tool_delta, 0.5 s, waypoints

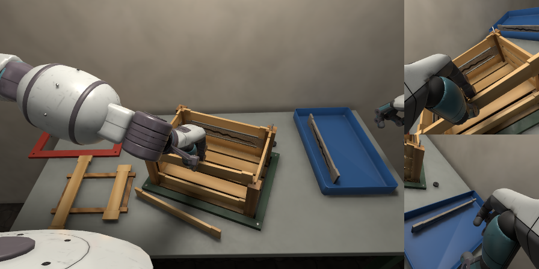R 556 563 547, 0 100 -1, -48 1 88, 38, tips 23 18 143, 22 98 145, 9 54 93. L -39 576 462, 7 100 3, -42 5 -91, 2, tips 22 -46 153, 31 -69 155, 6 -69 155. Base. Camera 764, -2 71 71, 100 3 0

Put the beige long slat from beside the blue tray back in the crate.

R500500500500500500501t500500500i500499500m500500500 L502500491500493500498t503475489i498519492m501509495 B500500500
